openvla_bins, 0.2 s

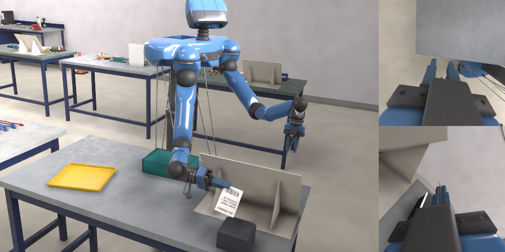R 149 235 1428, 91 24 -33, -9 -67 -73, 0. L 502 114 1798, -13 98 16, -89 -19 42, 27. Base. Camera 894, 4 -94 -34

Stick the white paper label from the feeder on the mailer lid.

128 128 128 128 128 128 1 128 128 128 128 128 128 72 128 128 128
